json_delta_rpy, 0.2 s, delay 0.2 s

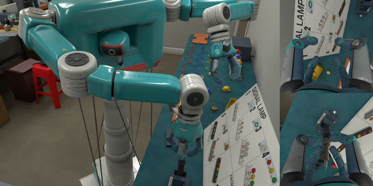R 521 -8 972, -1 -1 -100, 81 59 -1, 24, tips 0 -19 123, 19 0 123, 0 19 123, -19 0 123. L 432 235 1106, 46 -6 -88, 10 -99 12, 50, tips 0 31 123, 32 0 124, 0 -32 123, -32 0 123. Base. Camera 871 -360 1489, -73 42 -54, 51 86 -1

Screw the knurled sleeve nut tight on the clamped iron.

{"right": {"position": {"x": 0.8, "y": 0.2, "z": 0.2}, "grip": 0.17, "thumb": {"thumb_x": 0.0, "thumb_y": 2.6, "thumb_z": 0.0}, "index": {"index_x": -3.7, "index_y": 0.0, "index_z": 0.0}, "middle": {"middle_x": 0.0, "middle_y": -2.6, "middle_z": 0.0}, "ring": {"ring_x": 3.7, "ring_y": 0.0, "ring_z": 0.1}}}
